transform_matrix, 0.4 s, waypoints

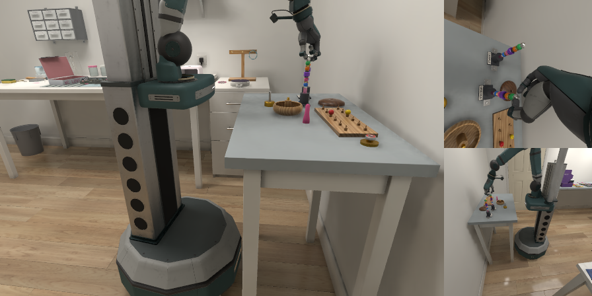R 500 139 956, 8 -38 -92, 61 75 -26, 7, tips 17 31 107, 18 63 108, 6 44 74. Base. Camera 477 -845 1033, -27 88 -39, 96 28 -3
matrix: -0.791 0.607 0.080 0.500 0.538 0.751 -0.383 0.139 -0.293 -0.260 -0.920 0.956; gripper: 0.007; thumb: 0.017 0.031 0.107; index: 0.018 0.063 0.108; middle: 0.006 0.044 0.074
base: 0.000 0.000 0.000

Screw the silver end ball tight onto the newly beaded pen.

matrix: -0.790 0.608 0.080 0.500 0.538 0.750 -0.383 0.139 -0.293 -0.260 -0.920 0.956; gripper: 0.000; thumb: 0.017 0.035 0.107; index: 0.018 0.054 0.108
